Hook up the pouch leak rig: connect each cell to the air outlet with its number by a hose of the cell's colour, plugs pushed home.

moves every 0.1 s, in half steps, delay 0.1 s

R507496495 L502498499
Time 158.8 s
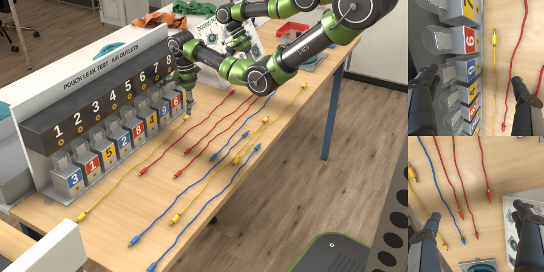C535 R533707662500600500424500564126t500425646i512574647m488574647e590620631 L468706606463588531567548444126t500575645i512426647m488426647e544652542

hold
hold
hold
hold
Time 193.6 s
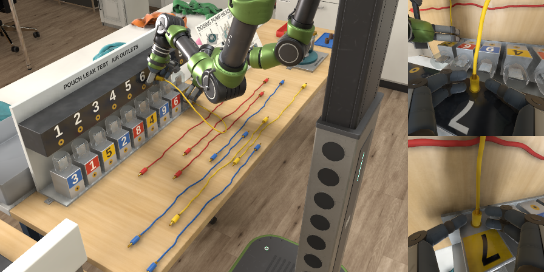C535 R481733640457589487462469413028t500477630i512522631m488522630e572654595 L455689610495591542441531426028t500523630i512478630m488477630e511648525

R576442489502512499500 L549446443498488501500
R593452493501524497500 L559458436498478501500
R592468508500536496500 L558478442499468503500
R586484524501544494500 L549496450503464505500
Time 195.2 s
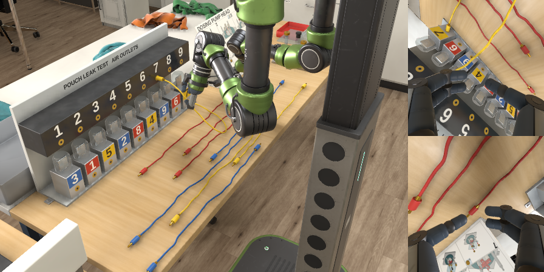C535 R531725661471593522406477475028t500477630i512522631m488522630e591655584 L480694582461581543504548413028t500523630i512478630m488477630e529655494

R587500547501544494500 L540550455508452483500
R587500547501544494500 L540552455505452482500
R584500546501544494500 L541550457503452482500
R586498545501542494500 L540550458500452481500
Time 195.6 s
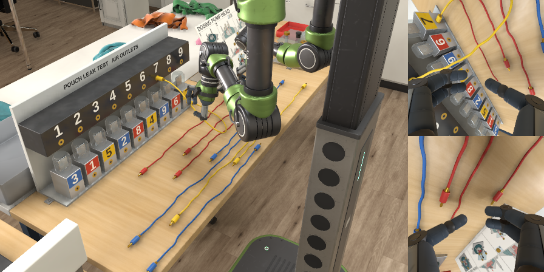C535 R545725669480594528402480498028t500477630i512522631m488522630e590655584 L486702575458583536530551419028t500523630i512478630m488477630e531655488

R586498545501542494500 L540550458497452481500
R587498544500542493500 L540552458495452482500
R589498547501542494500 L541552457493452481500
R590500549501542494500 L542554454488452481500
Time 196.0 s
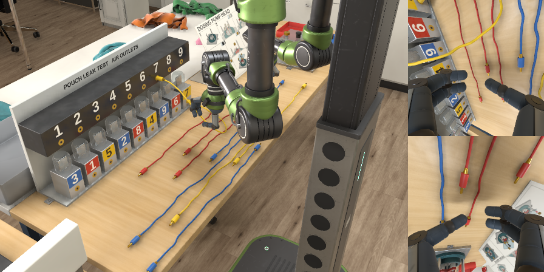C535 R558725676489594532404482520028t500477630i512522631m488522630e588655586 L492710569458588524555546430028t500523630i512478630m488477630e531655485

R593500550501542494500 L544556453485454481500
R593502550501540494500 L545558455482456483500
R592506548500540496500 L541562457479458482500
R579518542500534496500 L536566463476466484500
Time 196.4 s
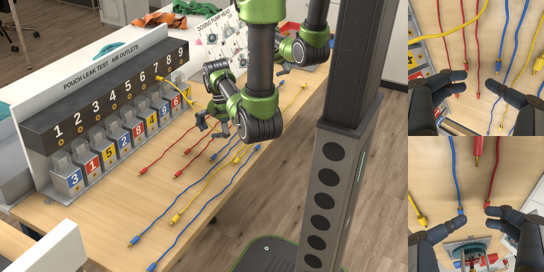C535 R573725684499594534410484541028t500477630i512522631m488522630e586655592 L499719562463593508575535443028t500523630i512478630m488477630e531655485

R560534531500526496500 L525570472473476487500
R537538517501516497500 L517560482477488491500
R519528507 L509538492485494495500
hold
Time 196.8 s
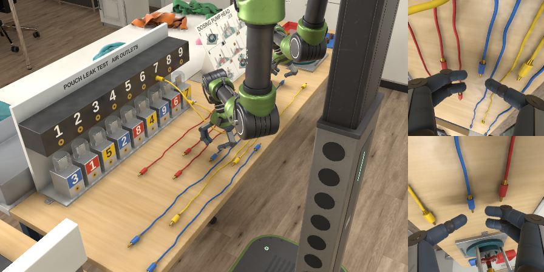C535 R581729689505594533416486552028t500477630i512522631m488522630e585655599 L503728558469595492583523449028t500523630i512478630m488477630e530655490

hold
hold
hold
hold
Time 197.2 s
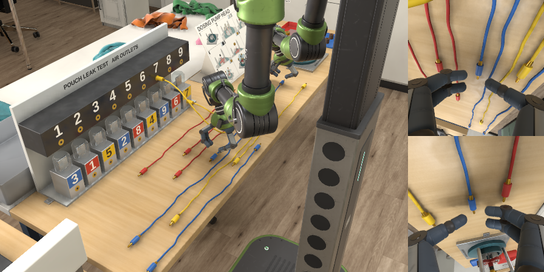C535 R582731690505594533417486553028t500477630i512522631m488522630e585654599 L503731557470595489584521450028t500523630i512478630m488477630e529655491

R498510497500496500500 L496514500493502497500
R497524495500494500500 L490526504487502494500
R497536495 L490538504487502494500
R500540496 L495542503490502495500
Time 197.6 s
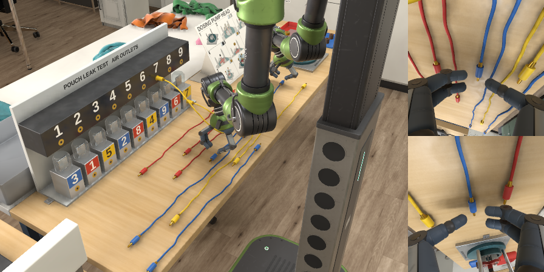C535 R582733689505594533416486552028t500477630i512522631m488522630e585654599 L503733557471595485584517448028t500523630i512478630m488477630e529655494

R501538497 L498540501493502497500
R501532497 L501532497494502499500
R501520497 L501520497
hold
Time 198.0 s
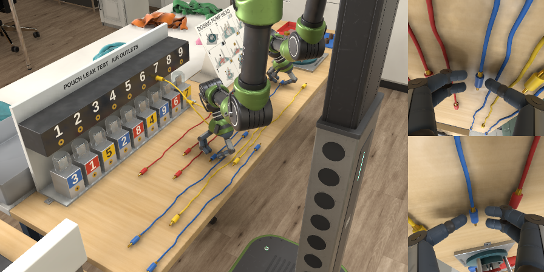C535 R582739689505594533415486551028t500477630i512522631m488522630e584654601 L502739558473594481584514447028t500523630i512478630m488477630e527655499

L501504497
hold
hold
R500502496t500504500i500496500m500496500 Lt500496500i500504500m500504500
R500504496i500495500m500495500 L500504500i500505500m500505500
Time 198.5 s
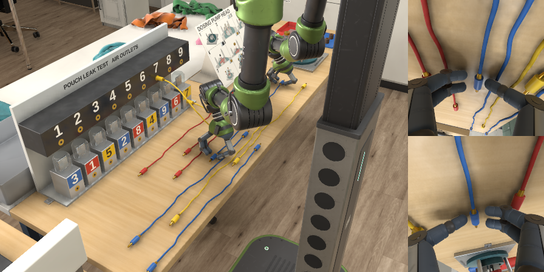C535 R582740689505594533415486551028t500478629i512522631m488522630e584654602 L502740558473594481583513446028t500522629i512478630m488477630e527655500

Rt500504500i500495500 L500506500t500496500i500505500m500505500
R501504497t500504501i500495500m500495500 Lt500496501i500505500m500505500
Rt500504501i500495500m500495500 Lt500496501i500505500m500505500
R499504498t500504501i500495500m500495500 L499504498t500497501i500505500m500505500
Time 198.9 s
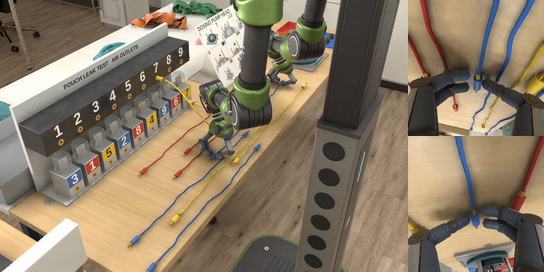C535 R582740689505594533415486551017t500483629i512517631m488517630e584654602 L502740558473594481583513446017t500517628i512483631m488483630e527655501

Rt500504501i500495500m500495500 Lt500496501i500505500m500505500
Rt500499501i500498500m500495500 Lt500496501i500505500m500505500
Rt500499501m500500501 Lt500497498i500503498m500503498
Rt500510494i500492496m500493496 Lt500487491i500511494m500511493
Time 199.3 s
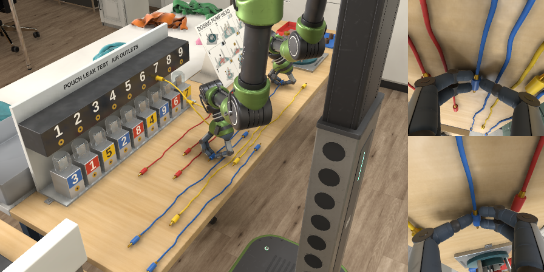C535 R582740689505594533415486551009t500486629i512513631m488513631e584654602 L502740558473594481583513447009t500513629i512488631m488487631e527655501

Rt500519486i500485491m500486491 Lt500479482i500517488m500518487
Rt500524478i500480486m500480485 Lt500478480i500519487m500520486
Rt500522481i500479486m500479485 Lt500479483i500520487m500521486
Rt500521484i500479487m500479486 Lt500480484
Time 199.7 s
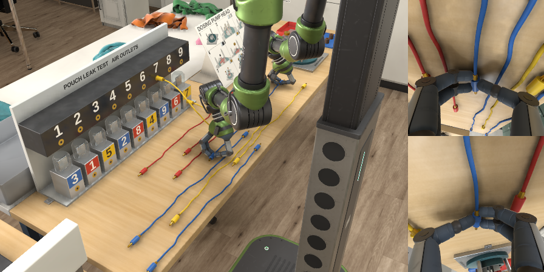C535 R582740689505594533415486551005t500490625i512512630m488513631e584654602 L502740558473594481583513447005t500510625i512488630m488487630e527655501

hold
hold
R504476495 L504476495506498501500
R507450493502498499500 L507450493512498504500
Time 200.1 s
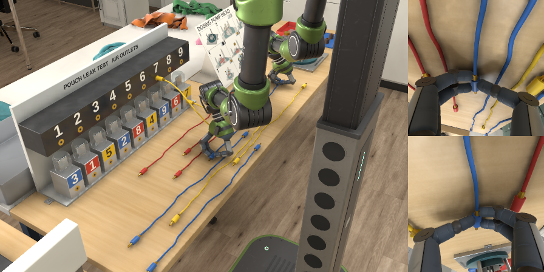C535 R582740689504594533415486551005t500490625i512512630m488513631e584654602 L502740558473594481583513447005t500510625i512488630m488487631e527655501

R507418493502494499500t500519485i500480487m500480486 L508418490523502507500t500481486i500520488m500520487
R505398490500488500500t500517488i500483489m500482488 L506400491533506510500t500484489i500517490m500518489
R500386486499482503500t500514491i500485491m500484490 L505388490537514514500t500485491i500516491m500517490
R495384482499474503500t500517488i500483489m500482488 L505384490538520516500t500483488i500518489m500519488
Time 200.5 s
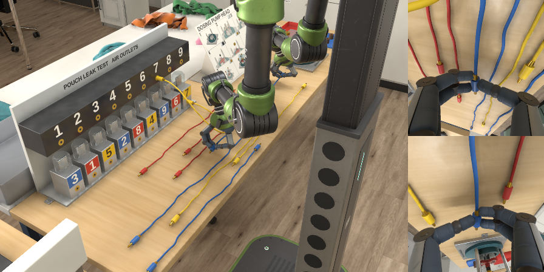C535 R583729688503594533413486548005t500490625i512512630m488513631e585655597 L503729558469595493582523448005t500510625i512489630m488487631e530655491

R488386474499470503500t500519486i500481488m500481487 L504386491537528517500t500481485i500519487m500520486
R483392470499466503500t500521483i500479486m500479485 L501392494532534517500t500480484i500520486m500522485
R475404461499464503500 L499404498525540517500
R469416455499462506500 L496416500519542519500
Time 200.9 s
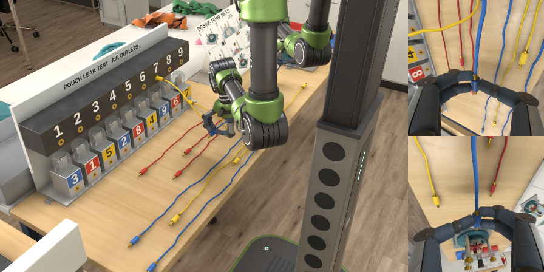C535 R581711685496594533407485534005t500490625i512512630m488513631e587655590 L503711557462591516571540443004t500510625i512489631m488488631e534654476

R464424454499462506500 L492426503515544519500t500481485m500521486
R461430454499462506500 L490432504513544520500t500483488i500517489m500518488
R460434452499462506500t500520485i500480487m500480487 L492434505511546521500t500486491i500515491m500516490
R459434455500462504500t500517488i500483489m500482489 L492436505508546523500
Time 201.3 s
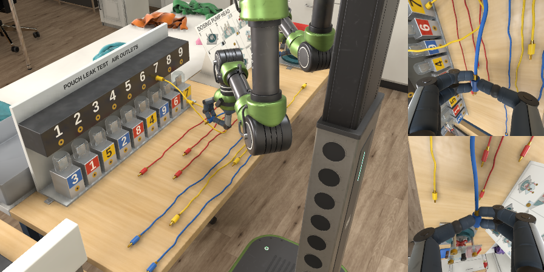C535 R576701679489594531403483517005t500490625i512512630m488513631e589655582 L502701558459586531555550433004t500510625i512489631m488488631e535652469

R459436455500462504500t500515491i500485491m500484491 L490438506506544525500
R459438455500464504500m500484490 L489440505502544525500
R456444452498464504500t500515490 L486446509499544524500
R448452452498462504500 L480452513494544525500
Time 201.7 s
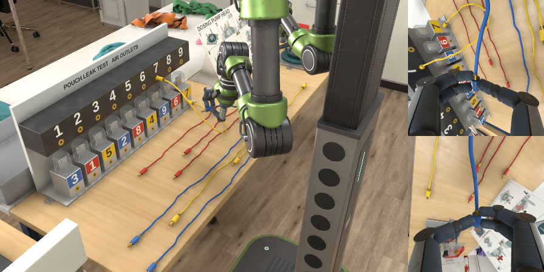C535 R568690671480594528402480494005t500490626i512512631m488513631e592655577 L500690560458579546527559424005t500510626i512489631m488488631e534651464

R438464451498460504500 L471466518489544524500
R427476449499460506500 L464476525486542523500
R418482445499458506500 L457484530482542521500
R410486441499456506500 L452488533479542518500
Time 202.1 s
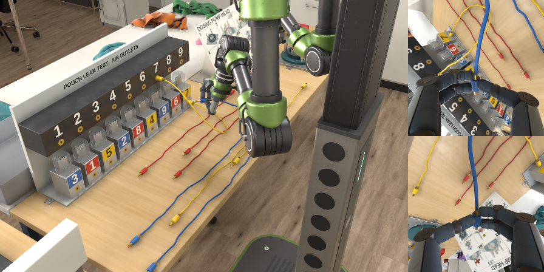C535 R560684664474594522405479477005t500490626i512512631m488513631e594654574 L497685562460576551504557418005t500510625i512489631m488488631e534651466

R404488438499454506500t500516489i500483490m500483489 L450488537476542515500
R398488437498452508500 L445488537476542511500
R396486433498450508500t500518486i500481488m500481487 L444488538475540506500
R395486432497448507500t500520484i500480486m500479486 L444486538476538503500
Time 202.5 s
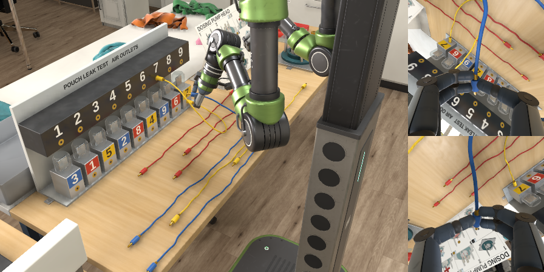C535 R545682655467593515414476455005t500490626i512512631m488513631e598654574 L489683568465579551480547414004t500510625i512489631m488488631e534653474

R393486433497448507500t500521482i500479485m500478485 L444486538477538501500
R393486433497448507500 L444486538477536498500
R393488433497450507500t500521483 L442488539479536492500
R393488433498450508500 L442490539482536490500
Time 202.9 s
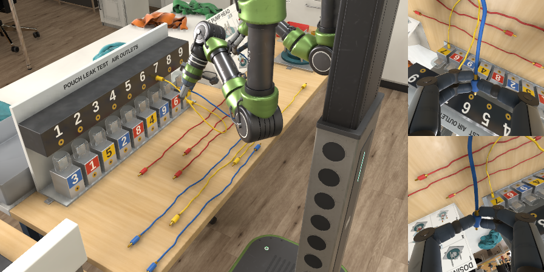C535 R526680643461592502432473432005t500491626i512512631m488513631e598654578 L479681575476586546460534415004t500510625i512489631m488488631e531655487

R390488435498450508500 L442498539486538490500
R390492439498452508500 L443516536491538494500
R400500459499464506500 L451554531495530496500
R414510481499478503500 L462594522499518498500
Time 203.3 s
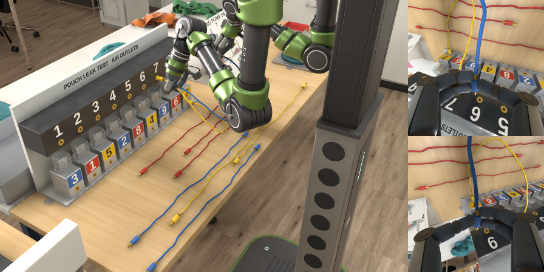C535 R509679634459591491453470417005t500491626i512512631m488513631e594655583 L470682581490590543445531422004t500510625i512489631m488488631e526655499

R426516499 L473622517t500483488i500517488m500518488
R434520509t500519486i500481487m500480487 L479636516t500481486i500519487m500520487
R441524511t500516489i500484490m500483489 L486640523t500479483i500521485m500522485
R445530514t500515490m500484490 L494638535
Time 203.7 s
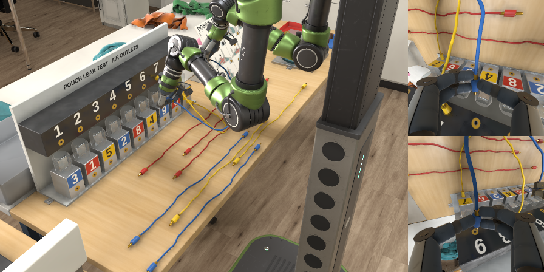C535 R496682633459590488459470414005t500490626i512512631m488513631e586655588 L465700584493590543441531425004t500510625i512489631m488487631e525655501

R452534514 L504630552
R457536515 L516622566
R466534514 L519608571
R473526513 L520594565
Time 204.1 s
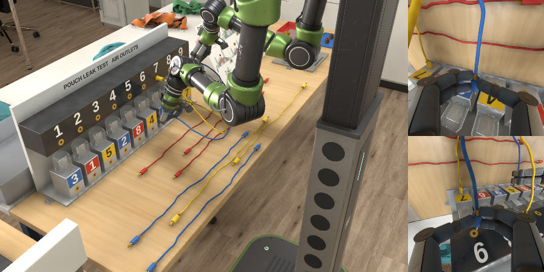C535 R489687635459590488459470414005t500490626i512512631m488513631e580655591 L465721593493590543441531425004t500509625i512489631m488487631e522654506

R480518510 L516576551
R485510507 L512558537
L508536521
hold
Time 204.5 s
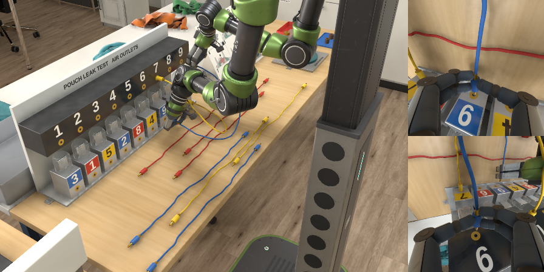C535 R485690637459590488459470414005t500490626i512512631m488513631e577655592 L468733601492590543441531425004t500509625i512489631m488487631e518652515

Lt500482487i500519487m500520487
Lt500485490i500516489m500517489
Lt500486491i500515490m500517490
hold
R500500500 L500498500
R495498503499500498500 L495498503499500498500
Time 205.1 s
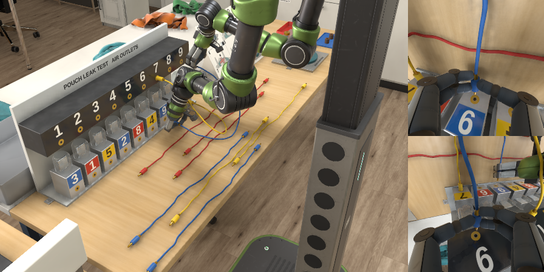C535 R485690637459590488459470414005t500490626i512512631m488513631e577654592 L468734602493590543441531425004t500510625i512489631m488487631e518652517

R490496506498502497500 L490498506498500497500
R483494511 L481496512496500493500
R478494514497502495500 L478496514494500494500
R476496515498502497500 L476496515
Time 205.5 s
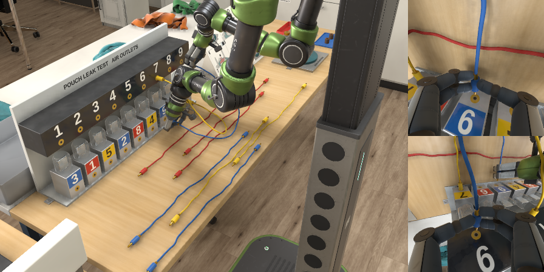C535 R484690638459590487459470414005t500490626i512512631m488513631e574654593 L467734603493590542441531425004t500510625i512489631m488487631e517651519

R478498514 L478498514498500497500
R481498512 L481498512499500498500
R484498508 L483498511
R489496505
